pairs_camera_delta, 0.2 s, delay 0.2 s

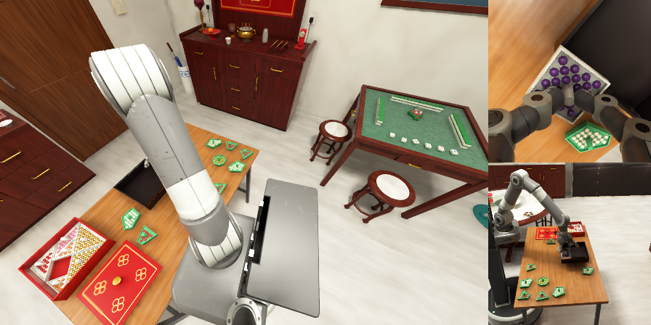R -396 -20 855, -10 60 79, -97 11 -21, 7, tips 0 -17 175, 30 103 172, 0 13 177, -30 103 172. Base. Head -76 53. Camera 812, 0 -60 -80

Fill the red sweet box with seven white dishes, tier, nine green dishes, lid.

position x=-72 y=+75 z=-59 rotation rx=-0.3 ry=-4.9 rz=-6.9 grip=-7 thumb thumb_x=+0 thumb_y=+11 thumb_z=-4 index index_x=+0 index_y=-9 index_z=+4 middle middle_x=+0 middle_y=-16 middle_z=-7 ring ring_x=+0 ring_y=-9 ring_z=+4 | base forward=+0 left=+0 turn_left=+0.0
